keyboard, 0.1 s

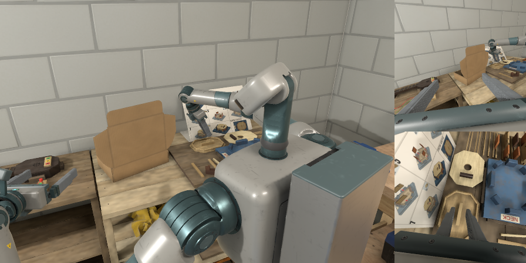R 45 638 1387, 39 90 20, 45 0 -90, 32. L -442 449 698, 2 17 98, 100 -3 -1, 128. Base. Camera 737, -1 41 91, 100 2 0

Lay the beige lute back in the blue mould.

R> f4
